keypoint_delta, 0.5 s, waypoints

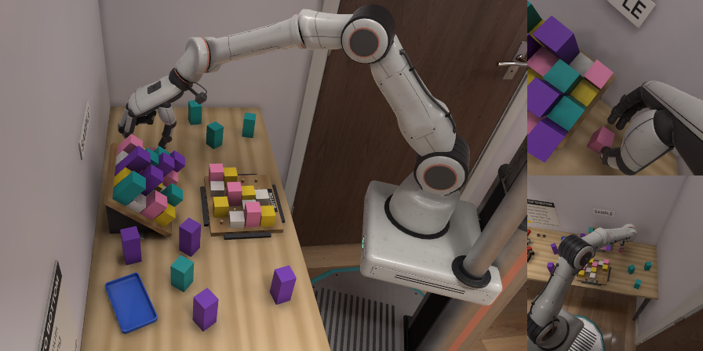R -216 809 1017, -2 100 -1, -98 -3 -21, 46, tips 21 33 177, 34 100 178, 9 100 178, -14 57 94, -30 55 84. Base. Camera 892, 8 66 75, 99 -12 0

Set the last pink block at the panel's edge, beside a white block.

R496517496501500500501500501t500501500i500499500m500499500r500500500l500500500 B500500500
